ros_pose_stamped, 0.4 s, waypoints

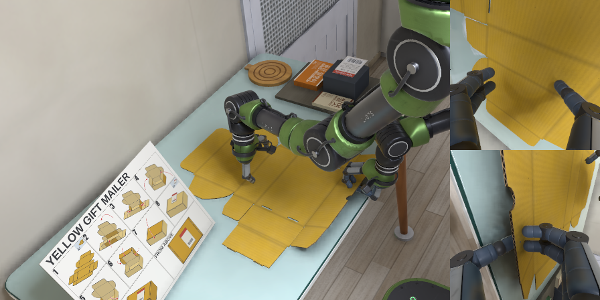R 348 -68 24, 70 -1 -71, 71 -1 70, 2, tips 0 -14 127, 12 5 129, -12 4 128. L 610 -3 62, 7 -44 -89, -15 88 -45, 91, tips 0 54 145, 12 -53 147, -12 -53 147. Base. Camera -86 919 1114, 50 -57 -65, -82 -56 -14
right_pose: {position: {x: 0.3484, y: -0.0681, z: 0.0238}, orientation: {x: 0.657, y: 0.651, z: 0.267, w: 0.270}}
right_gripper: {position: 0.0016}
right_thumb: {thumb_x: 0.0000, thumb_y: -0.0143, thumb_z: 0.1271}
right_index: {index_x: 0.0115, index_y: 0.0047, index_z: 0.1290}
right_middle: {middle_x: -0.0115, middle_y: 0.0042, middle_z: 0.1284}
left_pose: {position: {x: 0.6105, y: -0.0026, z: 0.0624}, orientation: {x: -0.080, y: 0.970, z: -0.231, w: 0.019}}
left_gripper: {position: 0.0905}
left_thumb: {thumb_x: 0.0000, thumb_y: 0.0542, thumb_z: 0.1454}
left_index: {index_x: 0.0115, index_y: -0.0534, index_z: 0.1467}
left_middle: {middle_x: -0.0115, middle_y: -0.0534, middle_z: 0.1467}
base: {forward: 0.0000, left: 0.0000, turn_left: 0.000}

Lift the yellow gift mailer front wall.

right_pose: {position: {x: 0.3352, y: -0.0545, z: 0.0222}, orientation: {x: 0.658, y: 0.653, z: 0.264, w: 0.265}}
right_gripper: {position: 0.0000}
right_thumb: {thumb_x: 0.0000, thumb_y: -0.0001, thumb_z: 0.1173}
right_index: {index_x: 0.0115, index_y: -0.0073, index_z: 0.1219}
right_middle: {middle_x: -0.0115, middle_y: -0.0075, middle_z: 0.1217}
left_pose: {position: {x: 0.6052, y: 0.0176, z: 0.0621}, orientation: {x: -0.081, y: 0.973, z: -0.217, w: 0.017}}
left_gripper: {position: 0.0909}
left_thumb: {thumb_x: 0.0000, thumb_y: 0.0542, thumb_z: 0.1452}
left_index: {index_x: 0.0115, index_y: -0.0540, index_z: 0.1461}
left_middle: {middle_x: -0.0115, middle_y: -0.0540, middle_z: 0.1461}
